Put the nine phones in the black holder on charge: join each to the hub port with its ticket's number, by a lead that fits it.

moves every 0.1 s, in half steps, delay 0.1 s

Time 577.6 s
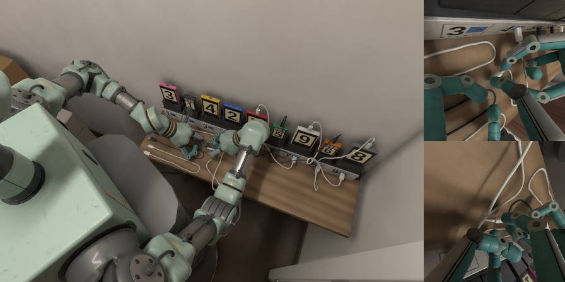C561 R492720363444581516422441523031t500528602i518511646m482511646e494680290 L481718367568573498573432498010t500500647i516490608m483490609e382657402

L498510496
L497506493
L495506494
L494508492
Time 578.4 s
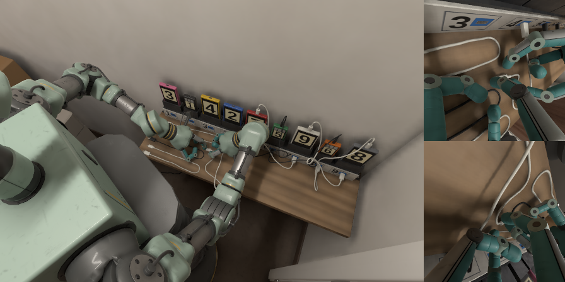C561 R492721363444581516422441522031t500528602i518511646m482511646e494680290 L480721366568573499573432498010t500500647i516490608m483490609e382658401

L496502495t500499499
hold
R501498497
hold
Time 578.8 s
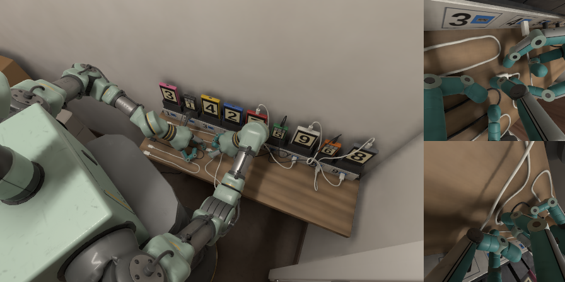C561 R492721363444581516422441522031t500528602i518511646m482511646e494680290 L480721366568573498573431498010t500500646i516490608m483490609e381659401

hold
hold
hold
Lt500501501
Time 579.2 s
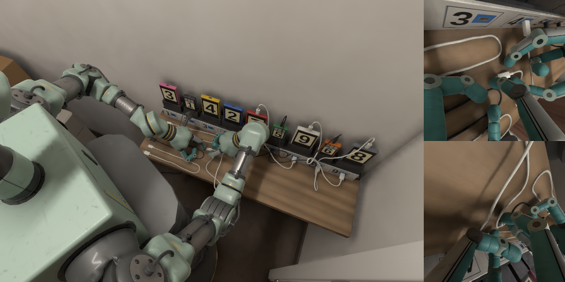C561 R492721363444581516422441522031t500528602i518511646m482511646e494680290 L480721366568573498573432498010t500499646i516490608m483490609e381659401

hold
hold
hold
hold
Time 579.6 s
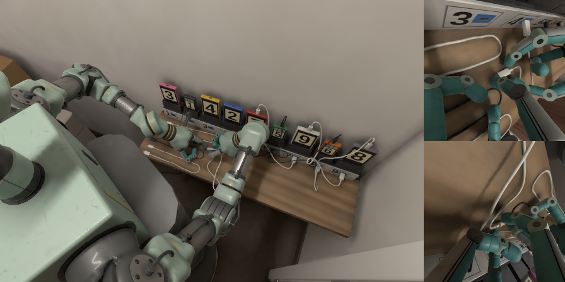C561 R492721363444581517422441522031t500528602i518511646m482511646e494680290 L480721366568573498573432498010t500500647i516490608m483490609e381659401

hold
hold
hold
hold
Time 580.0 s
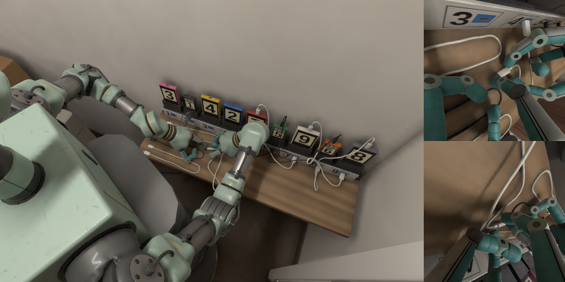C561 R492721363444581516422441522031t500528602i518511646m482511646e494680290 L480721366568573498573432498010t500500647i516490608m483490609e381659401

hold
hold
hold
hold
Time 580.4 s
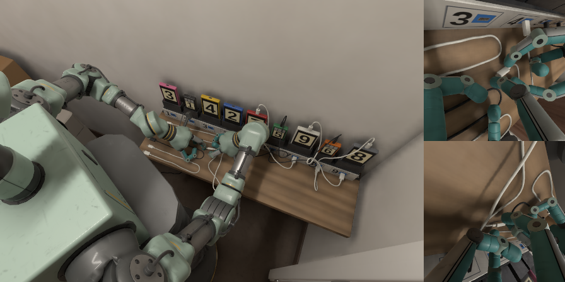C561 R492721363444581516422441522031t500528602i518511646m482511646e494680290 L480721366568573498573432498010t500500647i516490608m483490609e381659401

hold
hold
hold
hold
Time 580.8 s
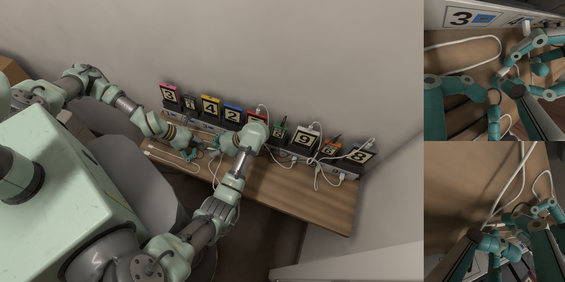C561 R492721363444581516422441522031t500528602i518511646m482511646e494680290 L480721366568573499573432498010t500500647i516490608m483490609e381659401

R498496496500502500500
R498496496500504500500
R497496495500508500500
R498496492501510502500
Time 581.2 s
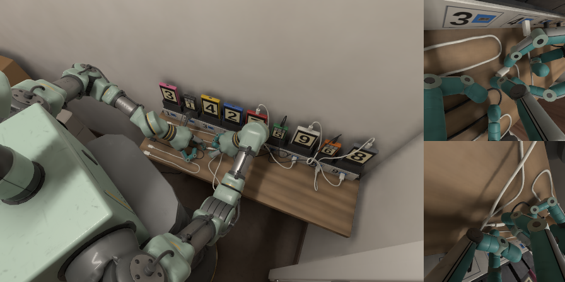C561 R492721363444581517422441523031t500528602i518511646m482511646e494681290 L480721366568573499573432498010t500500647i516490608m483490609e381659401

R498496492501512502500
R498496492500514500500
R497496493500514500500
R496496491500512500500
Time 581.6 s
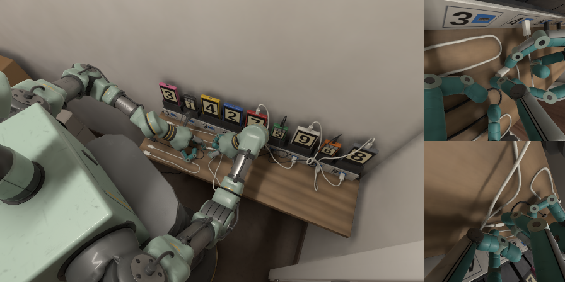C561 R492721362445581521425441529031t500528602i518511646m482511646e493683287 L480721366568573499573432498010t500500647i516490608m483490609e381659401

R497496493500510500500
R497496495
R498496496500504500500
hold
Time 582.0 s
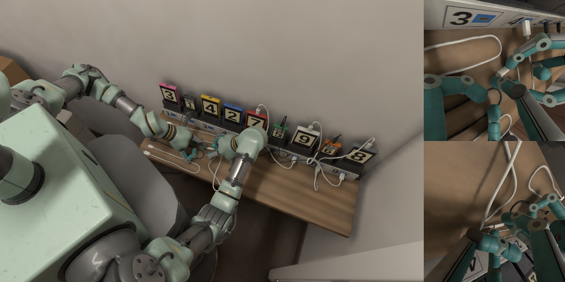C561 R492721362446581524426441533031t500528602i518511646m482511646e492684285 L480721366568573498573432498010t500500647i516490608m483490609e381659401

hold
hold
R501498497500498500500 L501494497
R502498499500494500500 L501492497
R504498503502492499500 L499488498
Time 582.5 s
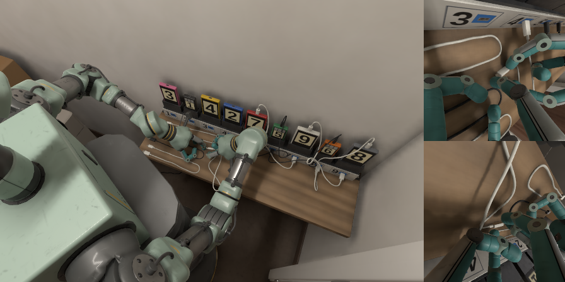C561 R492721362446581524426441533031t500528602i518511646m482511646e492684286 L480721366568573499573432498010t500500647i516490608m483490609e381659401

R504498503502490499500 L500484500
L501480502
L504478503
L504480505
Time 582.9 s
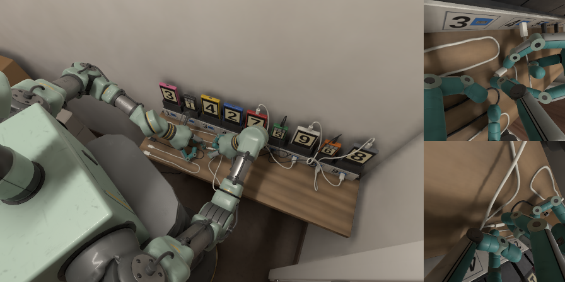C561 R492721362445581522425441529031t500528602i518511646m482511646e493683287 L480719366568573498573432498010t500500647i516490608m483490609e381657402

L504486503
L503490501
L502494499
hold
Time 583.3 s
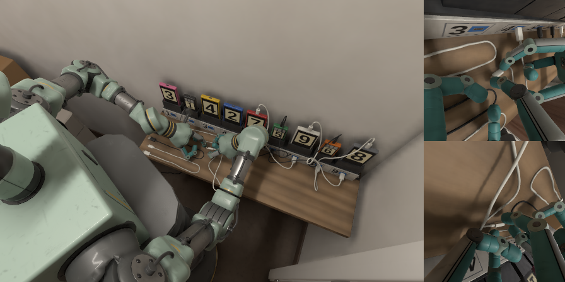C561 R492721362445581521424441529031t500528602i518511646m482511646e493683287 L480717367568573498573432498010t500500647i516490608m483490609e382656402

hold
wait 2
L503500496
L505502497
L508506498
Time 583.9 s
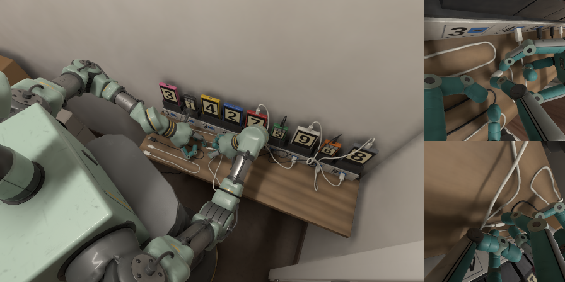C561 R492721362445581522424441529031t500528602i518511646m482511646e493683287 L481717367568573498573432498010t500500647i516490608m483490609e382656402

L509508500
R501498497 L506508499
L504508498
R504496498500498500500 L500508496
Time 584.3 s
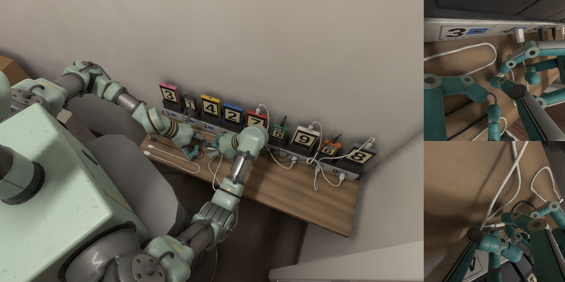C561 R492721362445581522424441529031t500528602i518511646m482511646e493682287 L482719368568573499573432498010t500500647i516490608m483490609e383657402

R504496498 L499506494
R504496498498498501500 L497504493
L497504493
L495504494
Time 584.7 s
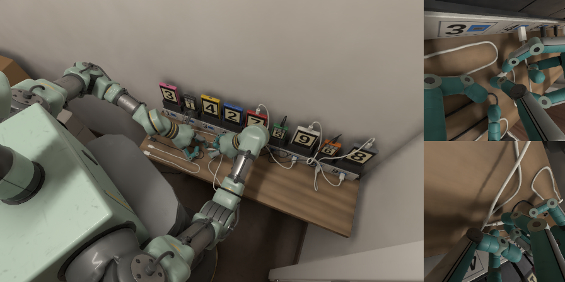C561 R493721362445581520424441529031t500528602i518511646m482511646e494682288 L482720367568573499573432498010t500500647i516490608m483490609e383658401

L495504494
hold
R501496497 L496502495t500499499
L498500496
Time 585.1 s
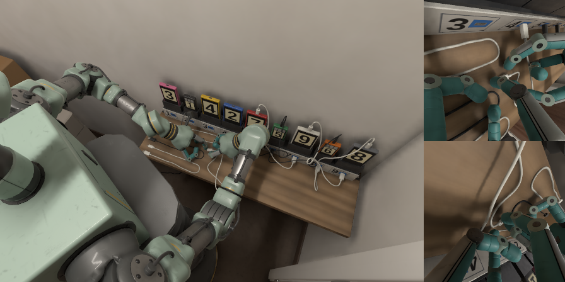C561 R493721362445581520424441529031t500528602i518511646m482511646e494682288 L481721366568573498573432498010t500500647i516490608m483490609e382658401

hold
hold
Ri491495498m508496499
Ri488493494m512493494
Ri488493494m512493494
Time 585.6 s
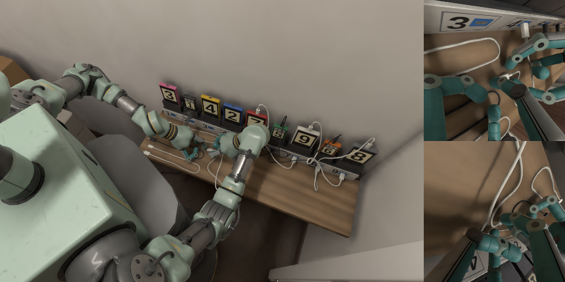C561 R493721362445581520424441529021t500528602i511507644m488507645e494682288 L481721366568573498573432498010t500500646i516490608m483490609e382658401

Ri489493493m512493493
Ri489493492m511494492 Lt500500501
Ri488495492m512495492
Rt500499497m513497492
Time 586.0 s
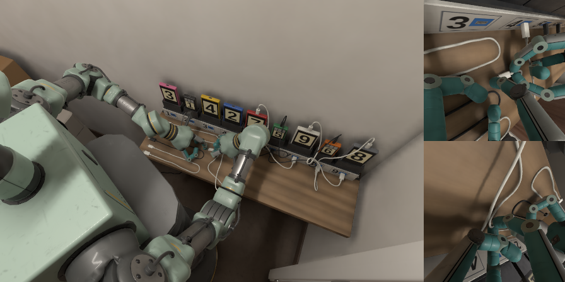C561 R493721362445581520424441529013t500528603i507501640m492501641e494682288 L481721366568573498573432498010t500500647i516490608m483490609e382659401

Rm512499493
Ri489498494
Rt500500499
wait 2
L496494497
L495490498
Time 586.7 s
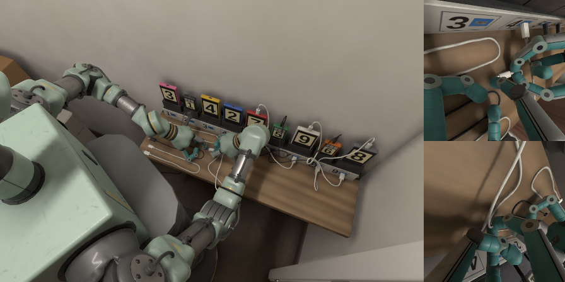C561 R493721362445581520424441529012t500528599i507501640m492501641e494682288 L481721366568573498573432498010t500500647i516490608m483490609e382659401

L486482498
R498494496 L479472499
R498490496 L468456498
R500484496 L462446499
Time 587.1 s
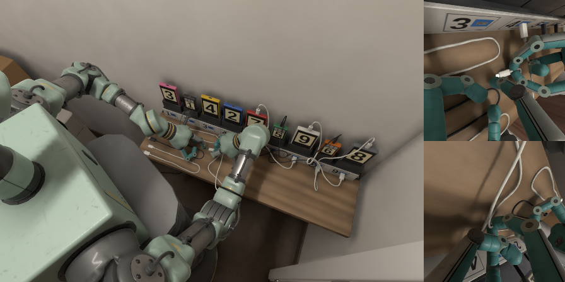C561 R493720362445581520424441529012t500528599i507501640m492501641e494682288 L479718366568573499573432498010t500500647i516490608m483490609e380656402

R501476497e503494507 L462448499
R501470497 L468458498
R499466498 L479472499
R499468498
